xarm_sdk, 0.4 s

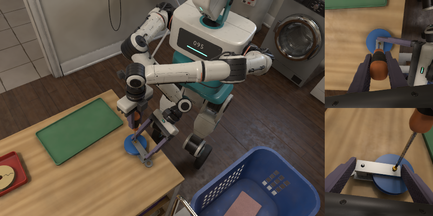R 529 12 44, 75 -25 -62, -31 -95 0, 99. L 525 -26 189, 0 0 -100, -99 12 0, 29. Base. Camera 945 313 999, -53 -29 -79, -58 81 9
right.set_servo_cartesian([528.7, 12.2, 43.8, 179.9, -52.0, -18.2])
right.set_gripper_position(656)
left.set_servo_cartesian([525.1, -26.1, 189.3, -179.8, 0.1, -96.7])
left.set_gripper_position(192)
base.move(0.0, 0.0, 0.0)

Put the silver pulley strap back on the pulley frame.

right.set_servo_cartesian([529.1, 12.1, 42.8, 179.8, -51.9, -18.1])
right.set_gripper_position(590)
left.set_servo_cartesian([525.5, -25.8, 179.3, -180.2, 0.3, -129.9])
left.set_gripper_position(0)
base.move(0.1, 0.0, 0.0)
